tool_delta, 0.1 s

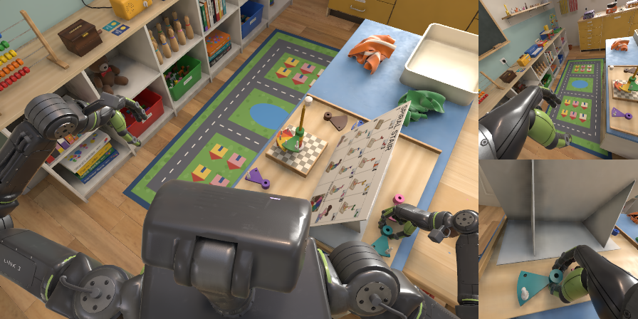R 404 926 320, -36 92 -17, -44 0 90, 23, tips 15 27 124, 24 64 125, 6 65 125, -10 40 63, -21 40 57. L -283 565 464, 34 94 3, 6 1 -100, 63, tips 15 -8 125, 24 -86 126, 6 -86 125, -10 -40 66, -21 -39 59. Base. Camera 1713, -5 84 54, 100 6 0

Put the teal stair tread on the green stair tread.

R503500494500500500485t501510498i499495499m500496499r500500497l500500498 L500500500500500500501t500501500i500500500m500500500r500500500l500500500 B500500500
